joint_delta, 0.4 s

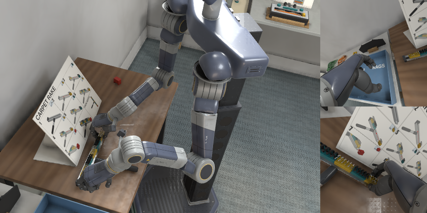R joints -30 9 -15 84 -33 -81 73, 430 -25 35, 0 0 -100, 89 -45 0, 17, tips 15 31 124, 23 63 125, 7 63 125, -10 43 56, -22 42 51. L joints 68 33 -51 103 38 -84 -11, 484 344 209, 0 0 -100, -99 13 0, 58, tips 15 -10 124, 24 -83 125, 6 -83 125, -10 -40 66, -21 -39 60. Torso joints 685. Base. Camera 525 1011 1238, -24 -68 -69, -97 24 10

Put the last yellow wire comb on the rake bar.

R488532494467507493516485t501512497i499494498m499494498r500499500l501500500 L500500500501500499500501t500500500m500500500r500500500l500500500 B500500500
